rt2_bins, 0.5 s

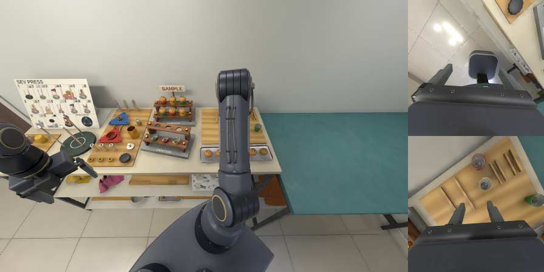R 446 -642 114, 12 -28 -95, -93 -37 -1, 52. L 420 147 250, 0 0 -100, 0 -100 0, 110. Base. Head -41 50. Camera 31 -52 687, 48 -42 -77, -66 -75 0

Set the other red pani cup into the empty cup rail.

0 148 46 110 112 123 143 128 128 128 128 128 128 128 0 128 128 128 128 128
